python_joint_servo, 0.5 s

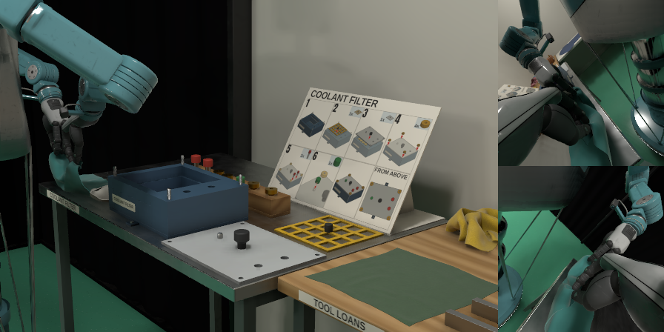R joints 52 37 -88 118 57 -48 -10, 281 -20 97, 0 2 -100, 1 100 2, 0, tips 16 42 122, 22 55 124, 4 53 123. L joints 60 52 -97 121 70 -38 -24, 285 102 99, 0 -2 -100, 1 100 -2, 0, tips 15 -42 122, 21 -55 124, 4 -54 124. Torso joints 418. Base. Camera -447 -1663 511, 60 76 -24, 79 -62 0
right.servo_j([0.913, 0.646, -1.537, 2.061, 0.989, -0.834, -0.173])
right.gripper.move(0.000)
right.move_thumb(0.016, 0.042, 0.122)
right.move_index(0.022, 0.055, 0.124)
right.move_middle(0.004, 0.053, 0.123)
left.servo_j([1.055, 0.906, -1.687, 2.118, 1.218, -0.662, -0.412])
left.gripper.move(0.000)
left.move_thumb(0.015, -0.042, 0.122)
left.move_index(0.021, -0.055, 0.124)
left.move_middle(0.004, -0.054, 0.124)
torso.move(0.418)
base.move(0.000, 0.000, 0.000)

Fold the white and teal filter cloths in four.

right.servo_j([0.899, 0.631, -1.550, 1.999, 1.000, -0.796, -0.218])
right.move_thumb(0.016, 0.052, 0.118)
right.move_index(0.020, 0.047, 0.121)
right.move_middle(0.004, 0.052, 0.123)
left.servo_j([1.060, 0.881, -1.728, 2.056, 1.237, -0.615, -0.451])
left.move_thumb(0.017, -0.052, 0.118)
left.move_index(0.020, -0.047, 0.121)
left.move_middle(0.005, -0.052, 0.123)
